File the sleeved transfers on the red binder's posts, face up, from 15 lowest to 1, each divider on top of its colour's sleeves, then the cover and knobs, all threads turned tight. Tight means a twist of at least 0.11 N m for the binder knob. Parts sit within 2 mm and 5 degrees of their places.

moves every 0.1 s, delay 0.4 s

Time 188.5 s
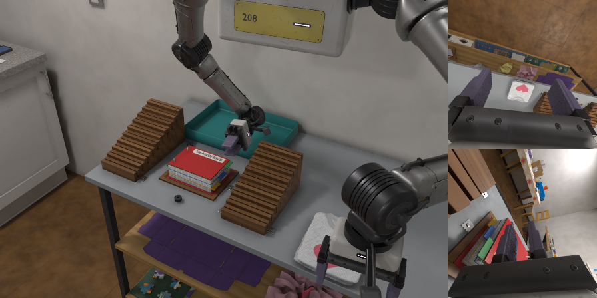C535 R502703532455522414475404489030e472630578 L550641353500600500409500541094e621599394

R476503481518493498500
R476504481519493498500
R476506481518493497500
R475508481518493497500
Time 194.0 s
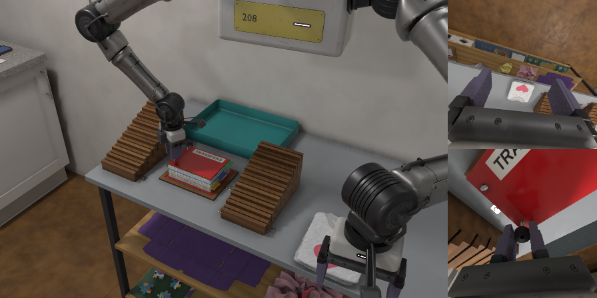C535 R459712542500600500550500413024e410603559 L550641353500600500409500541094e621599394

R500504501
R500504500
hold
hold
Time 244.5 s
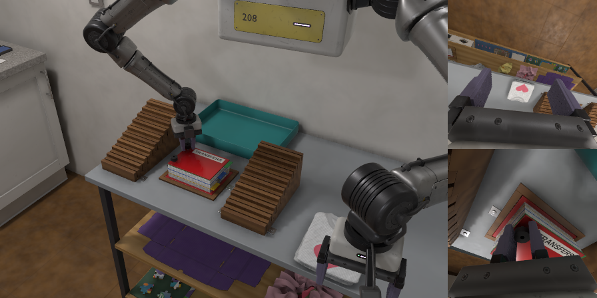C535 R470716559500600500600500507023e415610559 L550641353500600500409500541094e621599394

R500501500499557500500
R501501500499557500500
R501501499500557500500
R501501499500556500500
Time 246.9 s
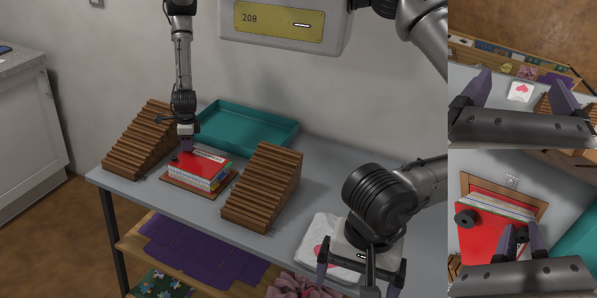C535 R469717559500600500522500598023e473601602 L550641353500600500409500541094e621599394

R501500499500556500500e553512484
R500500499499556500500
R500500499499544500500
R500500499500521500500
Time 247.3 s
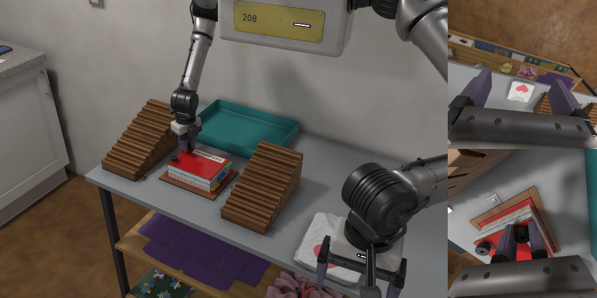C535 R469717559500600500587500550023e497605600 L550641353500600500409500541094e621599394

hold
hold
hold
R500500499500499500510
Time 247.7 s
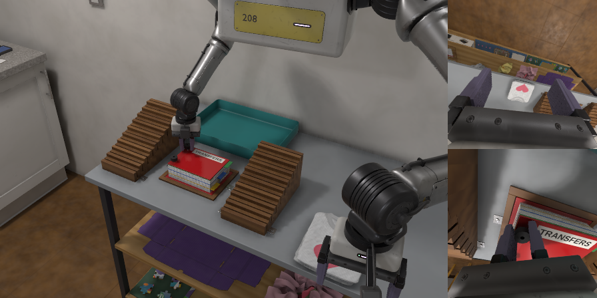C535 R470717559500600500600500491023e512609592 L550641353500600500409500541094e621599394

hold
hold
hold
R500500500500488500500
R500500500500466501500e469490517
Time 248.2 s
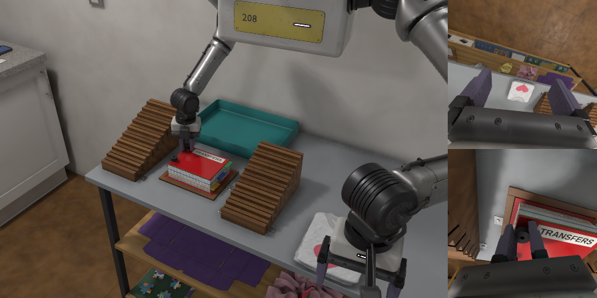C535 R470717559500600500600500491024e512609592 L550641353500600500409500541094e621599394

R500500501500451500500
R499499501500446500500
R500500500500445500500e446488514
R501500500500445500500
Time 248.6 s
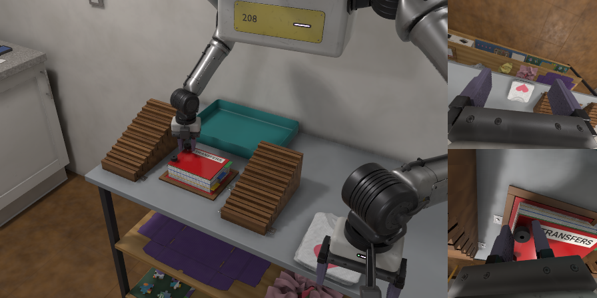C535 R470717559500600500600500504033e507608595 L551641353500600500409500541094e621599394

R499500500500445500500
R500500500500446499500
R500500500500446499500e446495496
R500500500500445500500
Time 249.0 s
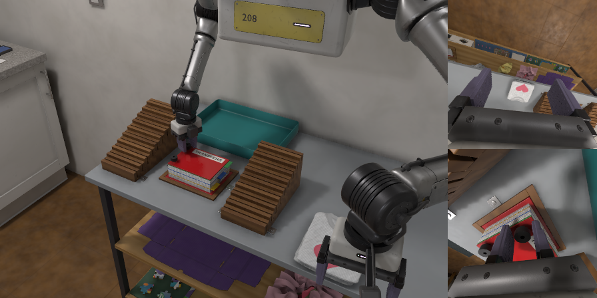C535 R470717559499600500566500575033e485603602 L551641353500600500409500541094e621599394

R499500500500445500500
R500500500500446500500e453500484
R500500499500446500500
R500500500501446500500
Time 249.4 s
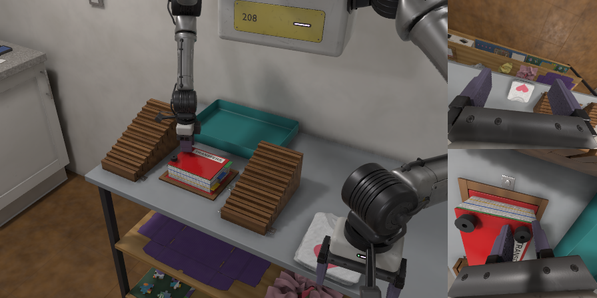C535 R470717559500600500491500600033e464601601 L550641353500600500409500541094e621599394

R500500500501446500500
R500500500500445500500
R500500500500446499500
R500500500501446499500
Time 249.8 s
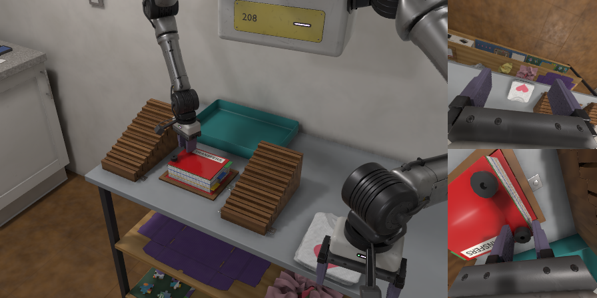C535 R470717559499600499422500562033e445601594 L550641353500600500409500541094e621599394

R500500499500445500500
R500500500500445500500
R500500501500446500500
R500500500500446500500
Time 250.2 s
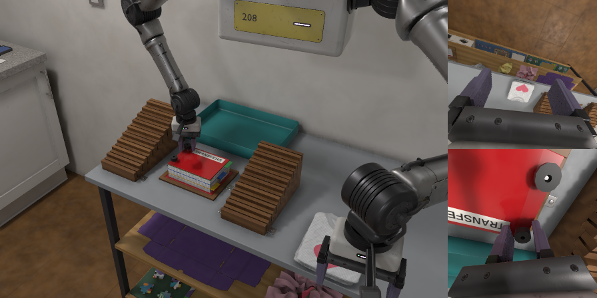C535 R470717559500600500401500486033e433603586 L550641353500600500409500541094e621599394

R500500499500446500500
R501500500501445500500
R500500500500445500500
R500500500500445500500
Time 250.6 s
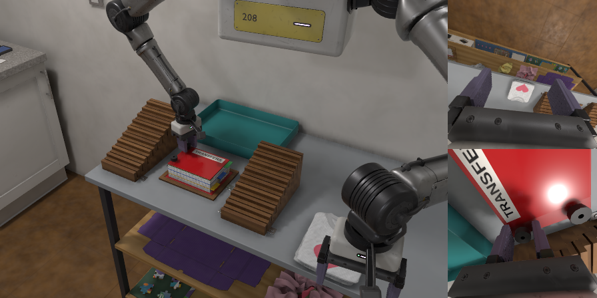C535 R469717559500600499442499419033e425604578 L550641353500600500409500541094e621599394

R500500500500445500500
R500500499500445500500
R500500500500445500500
R500500500500446500500
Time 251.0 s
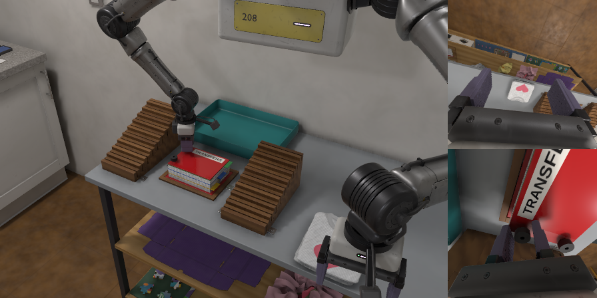C535 R470717559500600500519500402033e420606571 L550641353500600500409500541094e621599394

R500500500500445500500e492506481
R500500500500445500500
R500500500500445500500
R500500500501445500500
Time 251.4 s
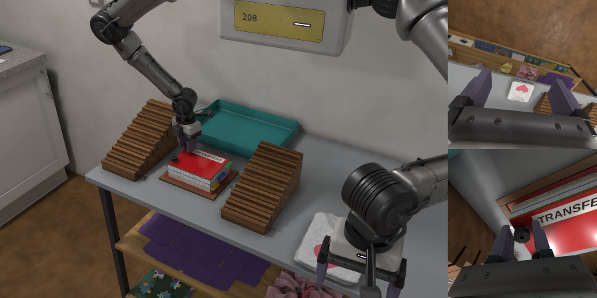C535 R470717559500600500584500446033e417608564 L550641353500600500409500541094e621599394

R500500500500457500500
R500500499500479500500
hold
hold
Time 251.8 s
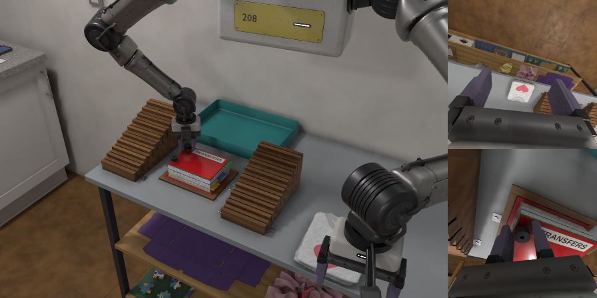C535 R470717559500600500597500524033e414611556 L550641353500600500409500541094e621599394

hold
R500500500500500500487
hold
hold
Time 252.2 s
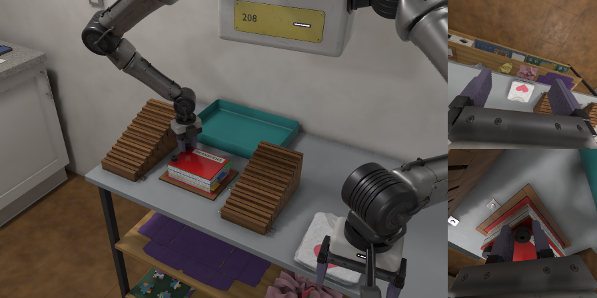C535 R469717559500600500586500550033e414611555 L550641353500600500409500541094e621599394

R500500500
hold
hold
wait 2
R500500500500504500494
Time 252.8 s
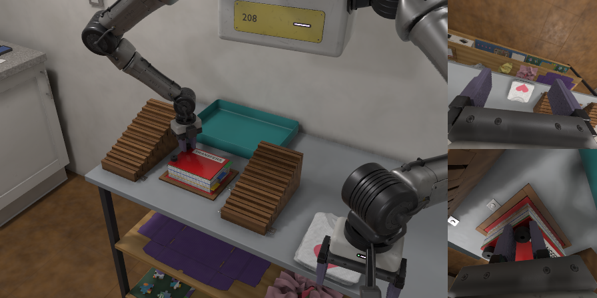C535 R470717559500600500586500551024e414611555 L550641353500600500409500541094e621599394

R500501500500512500500
R500501500500525500500
R500501500500540500500
R500501500500550500500
R500501500500554500500
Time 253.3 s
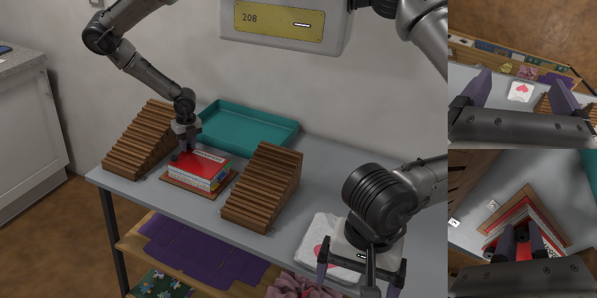C535 R470717559500600500590500544023e414611555 L550641353500600500409500541094e621599394

R500501500500554500500
R500501500500554500500
R501501500500554500500
R501501500500554500500
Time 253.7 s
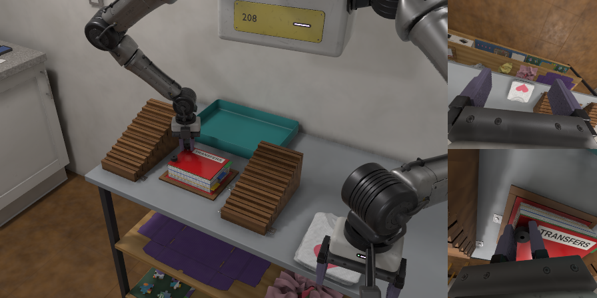C535 R469717559500600500598500479023e416609561 L550641353500600500409500541094e621599394

R501501500500555500500
R501501500500555500500
R501501500500554500500e508497513
R501501500500554500500
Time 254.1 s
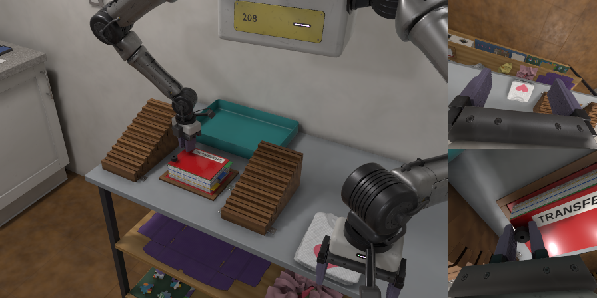C535 R469717559500600500554500416023e419607568 L550641353500600500409500541094e621599394

R501501500500554500500
R501501500500554500500
R501501500500553500500
R501501499500553500500
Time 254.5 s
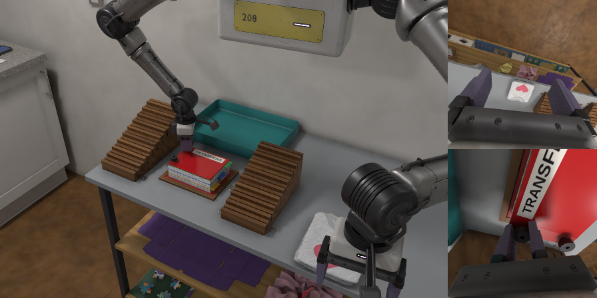C535 R469717559500600500477500403023e423605574 L550641353500600500409500541094e621599394

R501501499500554500500
R501501499500554500500
R501501499500554500500
R501501499500553500500
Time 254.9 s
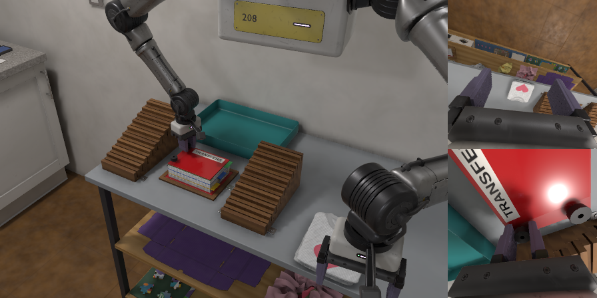C535 R469717559500600500415500448023e429604582 L550641353500600500409500541094e621599394

R500501499499553500500e529497520
R500501499499554500500
R500500499500554500500
R500500499500554500500
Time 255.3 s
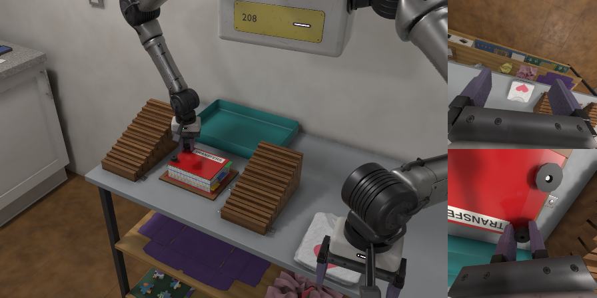C535 R470717559500600500403500524023e439602591 L550641353500600500409500541094e621599394

R500500499500553500500e541500515
R500500499500553500500
R500500500500553500500
R501500500500554500500e548503506
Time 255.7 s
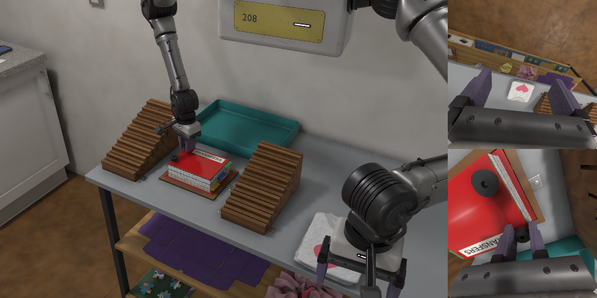C535 R469717559500600500449500586023e455601599 L550641353500600500409500541094e621599394

R501500500500553500500
R501500500500552500500
R500500500500553500500e551508495
R500500500500553500500
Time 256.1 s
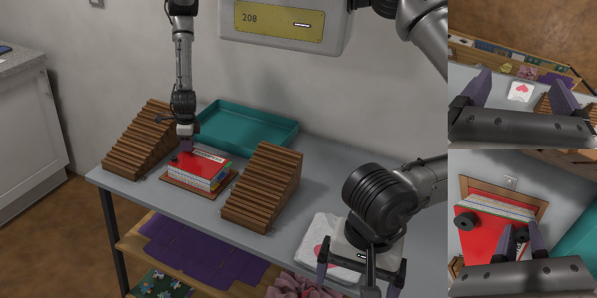C535 R469717559500600500526500597023e474602602 L550641353500600500409500541094e621599394

R500500500500553500500e551511485
R500500499500553500500
R500500499500553500500e547514476
R500500499500553501500e552518466
